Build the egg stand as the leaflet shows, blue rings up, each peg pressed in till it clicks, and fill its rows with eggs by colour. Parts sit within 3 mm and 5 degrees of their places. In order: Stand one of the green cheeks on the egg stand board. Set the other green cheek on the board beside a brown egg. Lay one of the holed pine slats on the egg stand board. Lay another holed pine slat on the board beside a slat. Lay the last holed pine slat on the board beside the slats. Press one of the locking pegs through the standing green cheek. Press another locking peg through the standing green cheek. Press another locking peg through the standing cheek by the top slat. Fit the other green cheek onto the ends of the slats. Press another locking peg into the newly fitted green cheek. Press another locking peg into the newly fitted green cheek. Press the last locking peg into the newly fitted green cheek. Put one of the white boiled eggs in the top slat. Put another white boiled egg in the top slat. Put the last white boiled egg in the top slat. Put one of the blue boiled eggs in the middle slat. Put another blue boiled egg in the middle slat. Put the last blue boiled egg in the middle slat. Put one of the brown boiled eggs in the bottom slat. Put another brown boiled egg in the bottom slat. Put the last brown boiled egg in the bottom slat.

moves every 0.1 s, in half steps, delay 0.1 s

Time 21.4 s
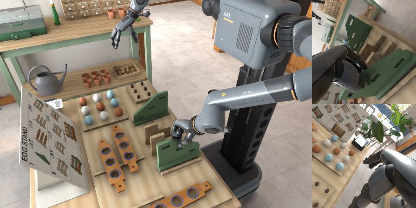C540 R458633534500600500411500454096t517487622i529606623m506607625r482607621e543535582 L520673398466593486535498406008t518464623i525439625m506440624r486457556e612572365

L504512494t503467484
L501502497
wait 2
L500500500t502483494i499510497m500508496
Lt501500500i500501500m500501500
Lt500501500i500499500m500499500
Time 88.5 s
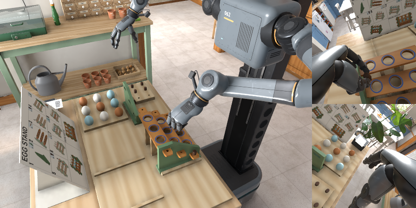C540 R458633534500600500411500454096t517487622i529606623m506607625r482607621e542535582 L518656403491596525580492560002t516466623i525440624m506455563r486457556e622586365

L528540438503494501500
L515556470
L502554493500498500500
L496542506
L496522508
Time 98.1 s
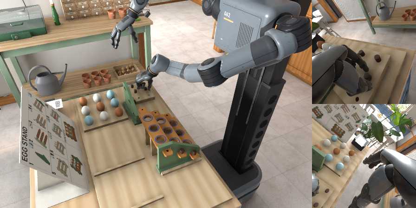C540 R458633534500600500411500454096t517487622i529606623m506607625r482607621e543535582 L481692517507599513598495481012t517473624i525434625m506456575r487460567e551616434

Lt500495500i499506500
Lt500495500i499507500
Lt501496499i500505498
Lt501490496i499510495m500500498r500500498
Lt502484494i499515493m500500497r500500497
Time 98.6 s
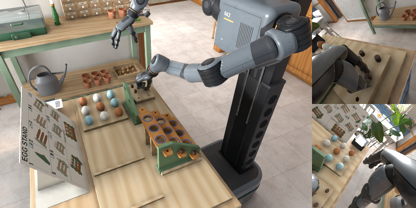C540 R458633534500600500411500454096t517487622i529606623m506607625r482607621e543535582 L481692517507599513598495481003t516468624i525441626m506456575r487460567e551616434

L500496500i499515494m500500497
L500472500m500500497r500500497
L502446493500498500500i499515494m500500497r500500497
L507432470502494499500t505486496m500500497r500500497
L513430443502490499500m500500497r500500497e499468427
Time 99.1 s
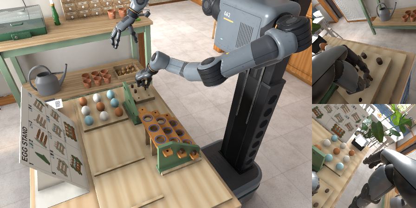C540 R458633534500600500411500454096t517487622i529606623m506607625r482607621e543535582 L482686517507599513598495482001t515466623i525441625m506456570r487460562e550614431

L518436422502486499500e507468413
L521442411502484499500m500500497r500499497e516472410
L523446406501484497500e525478411
L523448406501482497500m500500497e531476416
L523454404501482497500m500499498r500499499e536474418
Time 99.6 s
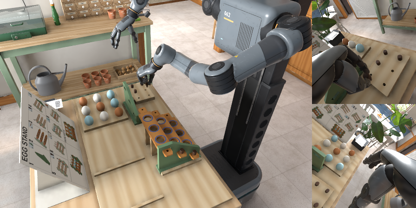C540 R458633534500600500411500454096t517487622i529606623m506607625r482607621e543535582 L486670497505599516600496494002t515466623i525441625m506456566r487459558e553607409

L522458402502482499500e542476423
L523464399501482497500e549476425
L524472397501482497500e555482431
L526482394501480497500e562482433
L525488392502480499500e568484437
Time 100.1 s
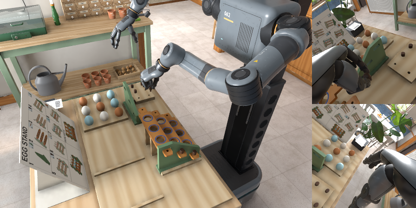C540 R458633534500600500411500454096t517487622i529606623m506607625r482607621e543535582 L492659471503598518599495511002t515466623i525441625m506455564r487458557e565601388

L525492392502480499500e571482442
L526496394502480499500e572484451
L524494395500480500500e575480454
L525496392499480498500e573476461
L526496394501482497500e575476466
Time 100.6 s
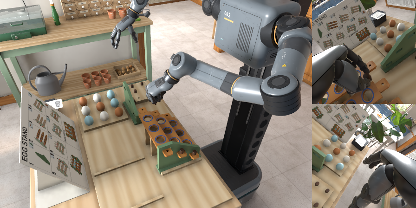C540 R458633534500600500411500454096t517487622i529606623m506607625r482607621e543535582 L498657442499598521595495530002t515466623i525441625m506455564r487458557e585597373

L524494395502482499500e573474473
L524494395502480499500e571472478
L526494394502480499500e568470483
L526496394502480499500t506485495r500499499e563468487
L524494395500480500500e561470492
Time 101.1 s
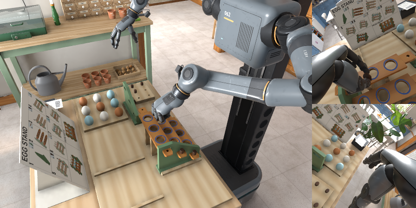C540 R458633534500600500411500454096t517487622i529606623m506607625r482607621e542535582 L504655414496597522588493546002t515466623i525441625m506455564r487458557e604589366

L524494397502480499500e556470496
L524494401502482499500e550468498
L519500418500484500500
L513508439500488500500
L503520472500492500500
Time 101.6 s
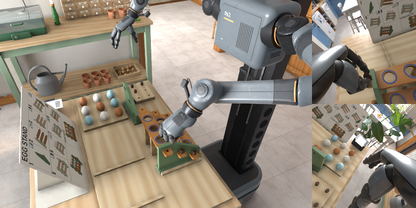C540 R458633534500600500411500454096t517487622i529606623m506607625r482607621e543535582 L510654387492597523579492561002t517467623i525441625m506455564r486457556e618582364

L497530497
L496522506
L499508503
hold
hold
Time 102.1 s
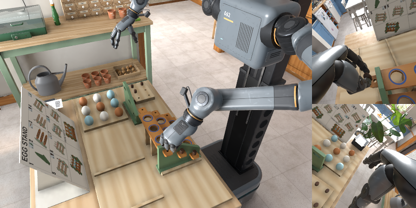C540 R458633534500600500411500454096t517487622i529606623m506607625r482607621e543535582 L510659384491597522577492563002t517467623i525441625m506455564r486457556e618584364

hold
L497508505
L494518508
L494518508
L497510505
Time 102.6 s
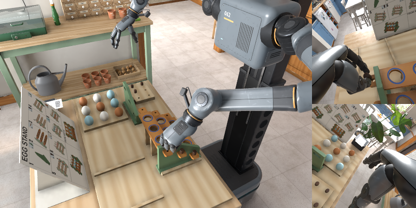C540 R458633534500600500411500454096t517487622i529606623m506607625r482607621e543535582 L510661385491597522577492563002t517467623i525441625m506455564r486457556e617585364

L501504502
L500502500
Lt503485495
L500500500
hold
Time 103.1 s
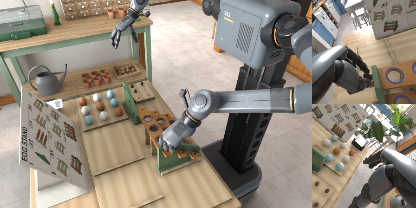C540 R458633534500600500411500454096t517487622i529606623m506607625r482607621e543535582 L509662386491597522577492563002t517467623i525441625m506455564r486457556e616587364

L500502500
L500506500
L500508500
L500508500
hold
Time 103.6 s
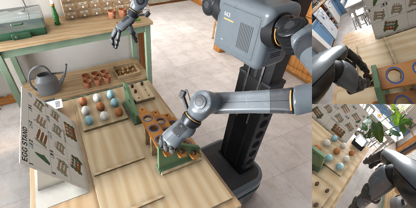C540 R458633534500600500411500454096t517487622i529606623m506607625r482607621e543535582 L509663386491597522577492563002t516466623i525441625m506455564r486457556e616587365

hold
hold
L499502503497500499500t505478492i498523490r500500501
L499506503495502497500t506473489i498528486
L499508503495502497500t507472488i498528485
